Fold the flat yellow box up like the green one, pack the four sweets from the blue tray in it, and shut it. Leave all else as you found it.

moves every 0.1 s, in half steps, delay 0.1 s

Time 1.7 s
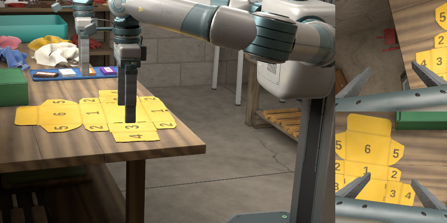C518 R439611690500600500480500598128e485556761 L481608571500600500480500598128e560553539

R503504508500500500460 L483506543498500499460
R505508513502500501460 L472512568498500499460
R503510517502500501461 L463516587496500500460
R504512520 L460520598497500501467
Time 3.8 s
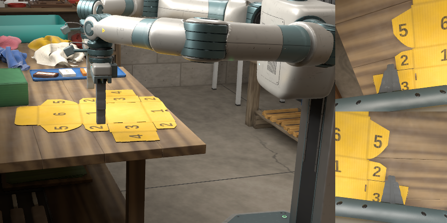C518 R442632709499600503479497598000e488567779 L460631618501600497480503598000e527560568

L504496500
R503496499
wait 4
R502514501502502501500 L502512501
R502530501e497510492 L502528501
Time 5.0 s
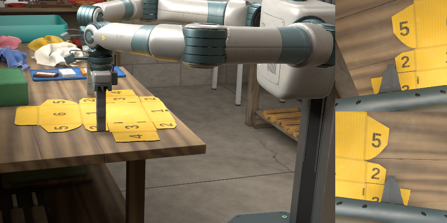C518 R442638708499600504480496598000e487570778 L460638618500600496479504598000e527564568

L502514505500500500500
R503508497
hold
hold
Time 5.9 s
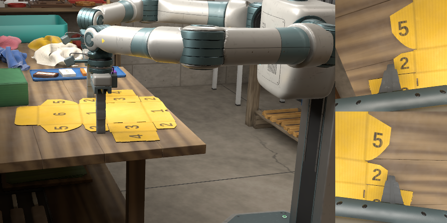C518 R442639706499600504480496598000e487570776 L460639620501600495479505598000e526565569

R507460484 L499460517
R510444474 L497444527e488470521
R510442467 L496442533
R507462485 L500462515
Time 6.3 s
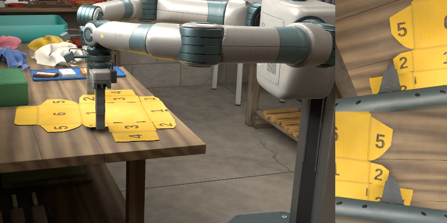C518 R442634705499600505481495598000e487567775 L460634621501600495479505598000e525560571

R500492509492498499500 L504490491508500501500
R496530529 L508528473508500501500
R495548531492500499500 L508548468508500501500
R501544512 L505544489505500502500
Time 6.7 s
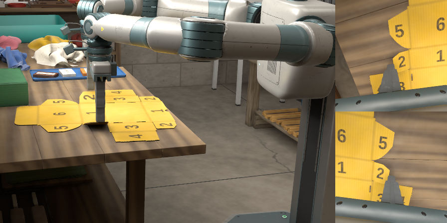C518 R442633706499600502480497598000e487569778 L460633620501600498479502598000e527562568

R505526489e497516492 L500528511
R507502479498500499500e494498480 L498502523
R506478476 L497480525
R508462473494500499500 L497462527504500502500
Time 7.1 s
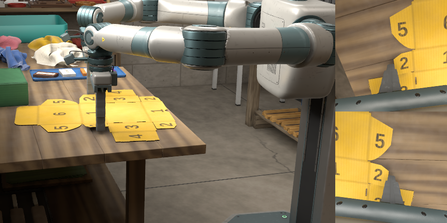C518 R442637706500600501480499598000e487569778 L460637620500600499479501598000e527564568

R510454463490500498500 L494452537510500502500e491480516
R513454451484500497500 L491454549516500503500
R515462443477500496500 L489462559524500506500
R518476431472500494500 L487476569530500507500
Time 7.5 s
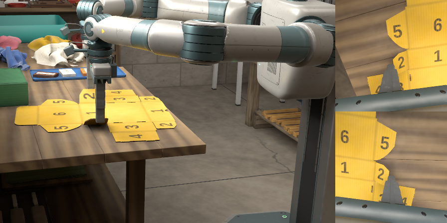C518 R443630702501600497480503598000e487566776 L459630624499600503479497598000e526561569

R518492425466500493500 L485490577534500507500
R517500424464500493500 L486498575536500507500
R518510427466500493500 L489510574533500508500
R516528435470500493500 L490530566530500507500
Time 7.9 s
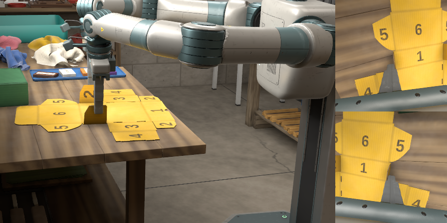C518 R445629690504598480480521596000e487571776 L457629636496598521480479596000e526566569

R515540443476500496500 L490542557524500506500
R510546458484500497500 L493546541516500503500e496540505
R508544473 L496544529
R505530485 L498530514504500502500
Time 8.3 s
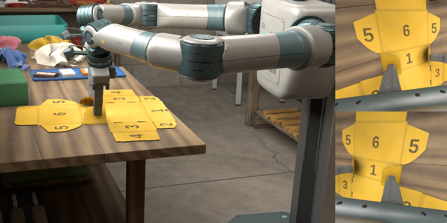C518 R447635682507594468481533593000e487579776 L455635645493594532481467592000e526572569

R504512495500500500500 L501514507500500500500
R502486505510500502500 L502486495492500499500
R499464517518500504500 L506464483480500495500
R494446539530500507500e492436474 L509446460469500495500e488466521
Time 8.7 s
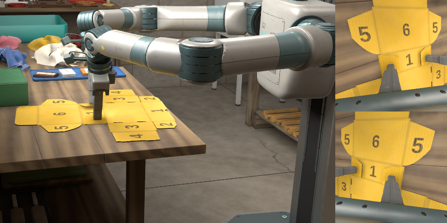C518 R447637681506595469481531593000e486578774 L455637645494595531480468593000e525571570

R492440562536500507500e494428480 L518440440464500493500e490434522
R501456575534500507500 L531456431466500493500
R516476582530500507500 L546474431470500493500
R539492585524500506500 L572492438476500496500
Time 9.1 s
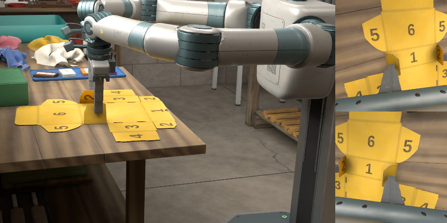C518 R446629690503599486480514597000e486568774 L457629637497599514480486597000e525562571

R561500589520500505500 L593500445480500495500
R586502582516500503500 L611502458484500497500
R603502573513500501500e525492571 L626504473486500496500e543488447
R616506563511500500500e527494567 L633504487e544484450
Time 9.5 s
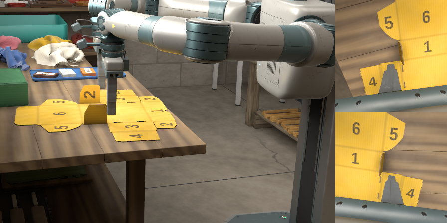C518 R456629703500600497480503598000e490566785 L471629628498600503480497598000e531559563

R623506557509500500500e527494562 L635506497493500497500e543486453
R627506555507500499500 L636506500493500497500
R623506553507500499500 L633506502
R610504547 L620504501495500498500
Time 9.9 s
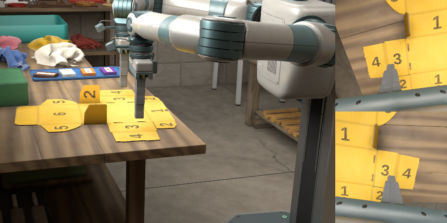C518 R474630712499600501480498598000e494565795 L492630627499600498479501598000e538557556

R594504540504500500500 L600504501
R563502526 L568502500497500497500
R535500514
L515500500
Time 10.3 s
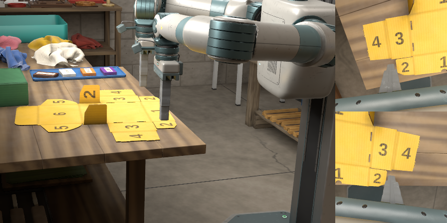C518 R488631718498600503480496598000e497566800 L507631627499600496480504598000e541557552

hold
hold
hold
R500512500 L503512503
R500528500 L502528505
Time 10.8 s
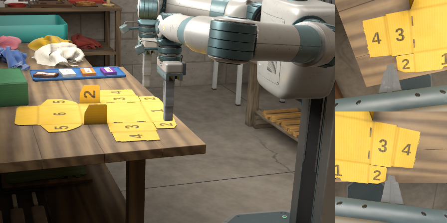C518 R489631718499600504480496598000e497566800 L508631627501600496479504598000e541557553

R500542500501498498500 L503540508
R501544498 L503544508502500501500
R502538496 L502538510
R502528495 L500528509
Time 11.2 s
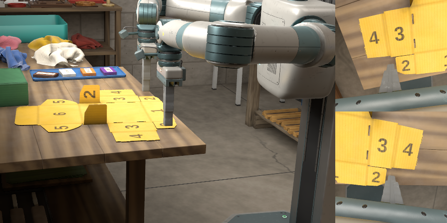C518 R488637718500600504479496598000e497570800 L508637628501600496479504598000e540561553

R505516489 L499514513
R506506483 L499506517
R506498483 L499498517
R505492485 L499492513
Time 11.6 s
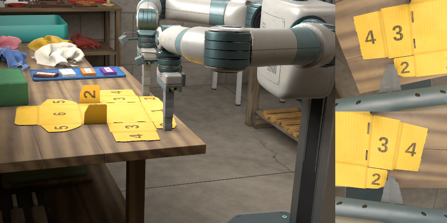C518 R489639717499600504479496598000e496571798 L508639630500600496479504598000e538562555

R504478486e495486491 L499478513
R506460481e494476489 L496460518
R508446473e492464483 L496446529
R510444467e490468478 L496444533
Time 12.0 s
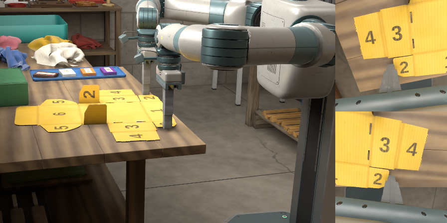C518 R489636716499600506479494598000e495567797 L507636631501600495479505598000e537559556

R504464486494500499500 L500464515506500501500
R500492511492500499500 L504492491508500501500
R497528527490500498500 L508528473510500502500e534522463
R495548531492500499500 L507548470
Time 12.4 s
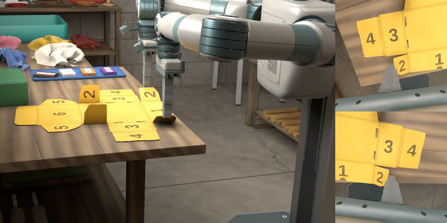C518 R489631715500600504479496598000e496566798 L507631632501600497479503598000e539558555

R500544511494500499500 L505544489505500502500
R505528489 L500528511
R505502478 L496502523
R506480476 L496480523
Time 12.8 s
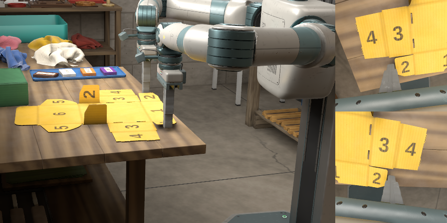C518 R489638717500600501479499598000e497570800 L507638630500600500479500598000e540561553

R509464471496500500500 L496462529506500501500
R510454463490500498500 L494454539510500502500
R513456451482500496500 L491456549518500504500
R515462441476500496500 L489462559524500506500
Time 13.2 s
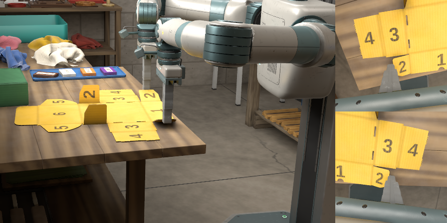C518 R490632714501600500479500598000e496567798 L507632633500600501479499598000e539558555

R516476430469500495500 L487476569530500507500
R517490424466500493500 L485490577534500507500
R516498426464500493500 L486500575534500507500
R519510428466500493500e500534504 L487510573533500508500
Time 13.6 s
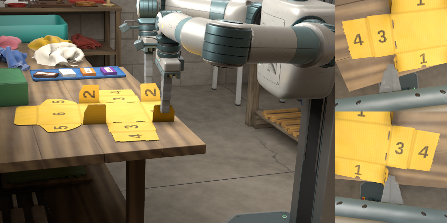C518 R491629703504599484479516596000e496570798 L504629644497599516479484597000e539561554

R519530434470500493500 L490530566530500507500
R515542443476500496500 L490542557525500507500e495552502
R510546458484500497500 L492546542
R508542473 L496542529
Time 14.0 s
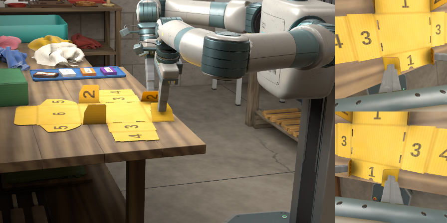C518 R494633693507595469480531593000e496575798 L502633654493595531480468593000e538569554

R507530485 L500530515
R504514495500500500500 L500512504500500500500
R502486505508500501500 L503486493492500499500
R499466517518500504500 L506466483482500496500
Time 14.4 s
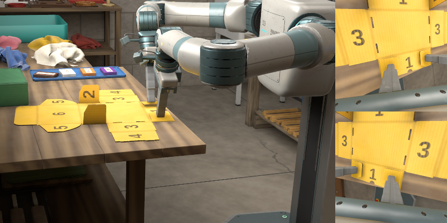C518 R494637691507594467480533592000e495577797 L502637656493594533481466592000e537571555

R493448541530500507500 L509448460470500493500
R490440557536500507500 L514440440464500493500
R493446556532500508500 L516448430472502494500
R501456542522500505510 L515458432481506498510
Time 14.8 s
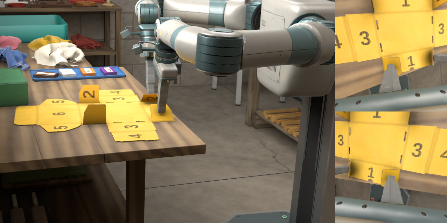C518 R493630697504598481479519596000e493568794 L503630650496598519480481596000e535561558

R508464526515500507508 L508466438490514502507
R513468515510502511520 L500466445493522506508
R516470507507502519500 L493466457492532507500
R519474502505502524512 L486464467492538507504
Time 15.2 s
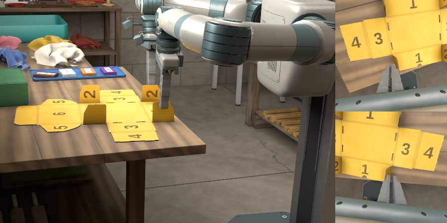C518 R494625701500599490479510597020e493563792 L504625641496599513487487598010e540558553

R521480496503502528500 L484468477492538507500e506482501
R519486493501502527500 L485472485492534507500e504484500
R514490493 L492482490e504486500
R509494495500500511500 L496488494
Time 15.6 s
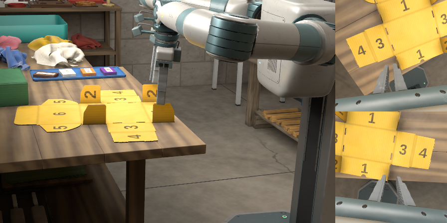C518 R497622701485599492479505598032e492559789 L501620637494599510508491599014e541555553

L501496498499504502500
hold
hold
hold
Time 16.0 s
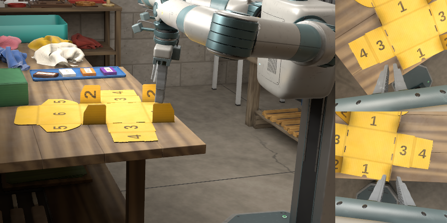C518 R497621700482598491479505598032e492559789 L501619636493599509511491599014e541554553

R507518499499502502497
R512538497498504505491
R515560496497504507500
R516568494499504508493e489542484
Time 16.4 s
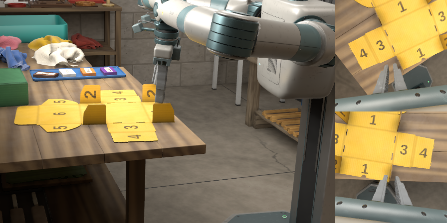C518 R498626700480598491480505598023e491562788 L501619636493599509511491599014e541554553

R509564495499504506500e491538485
R504550495
R501532498
hold
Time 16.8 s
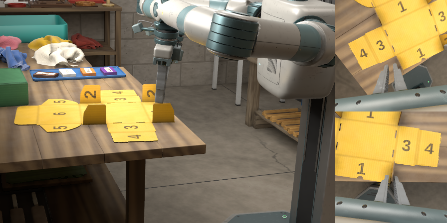C518 R499635699478597491482505598016e490567786 L501619636493599509511491599014e541554553

hold
hold
hold
R502498501499500502484
hold
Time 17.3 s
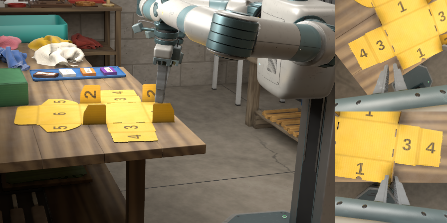C518 R499636699478597491482505598016e490568786 L501619636493599509511491599014e541554553

hold
hold
R500496500498500490500 L500498500499506502503
R498490499495500476500 L496496500498514504500
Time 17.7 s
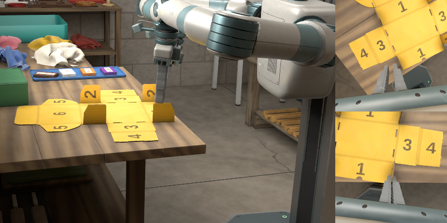C518 R499636699477597491482505598002e490568787 L501619636493599509511491599015e541554553

R496484500490502463500 L490494498496524505506
R493482501490502454500 L486492498495534506500
R491482500489504451500 L482492496494540508505
R491482500490506449500 L482492496493546510500
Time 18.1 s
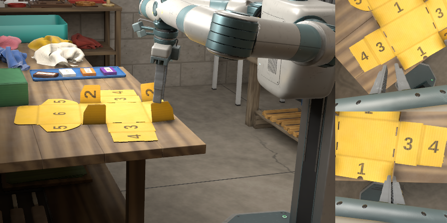C518 R498634699495599487484512598002e493569793 L499618636492599509524494597028e541554553

R491484500490508449500 L483492494493546510506
R489484500491508448500 L483492494493548510500
R487484499491510448500 L482490496493548510506
R487486499491510448500 L482490496493548510500
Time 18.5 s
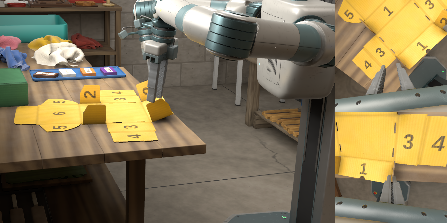C518 R496631699521596481492521597002e495573796 L496617635489599508548499588040e541555554

R487488499492512448500 L480490495492548512505
R485488500492512448500 L482492496492546512500
R485490500494514449500 L481492498491546509506e497498503
R483492499496514450500 L479492502491546509500e495492506
